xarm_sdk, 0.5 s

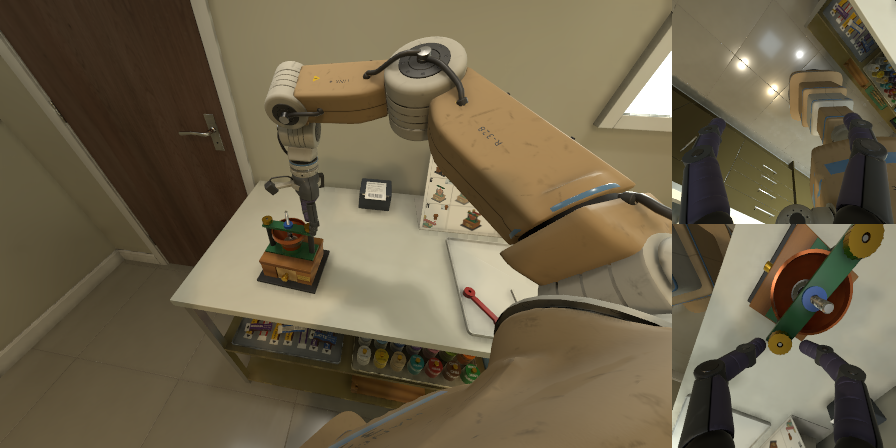R 494 -260 187, 0 0 -100, 96 -28 0, 36, tips 0 -28 147, 0 25 147. L 317 298 438, 0 0 -100, 0 -100 0, 126, tips 0 75 146, 0 -74 147. Base. Head -36 42. Camera 89 -49 591, 60 -44 -67, -58 -81 0
right.set_servo_cartesian([494.2, -259.7, 187.3, -179.9, 0.1, 73.8])
right.set_gripper_position(246)
right.move_thumb(0.0, -28.3, 146.8)
right.move_index(0.0, 24.7, 146.9)
left.set_servo_cartesian([317.4, 298.2, 438.1, -180.0, 0.1, 0.0])
left.set_gripper_position(850)
left.move_thumb(0.0, 74.5, 146.0)
left.move_index(0.0, -74.0, 146.6)
base.move(0.0, 0.0, 0.0)
head.move(-35.7, 41.8)

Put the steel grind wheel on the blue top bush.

right.set_servo_cartesian([493.5, -259.0, 199.2, -180.0, 0.1, 73.9])
right.set_gripper_position(235)
right.move_thumb(0.0, -25.8, 146.5)
right.move_index(0.0, 25.4, 146.8)
left.set_servo_cartesian([317.1, 298.5, 437.9, -179.9, 0.2, 0.0])
base.move(0.2, 0.1, 0.0)
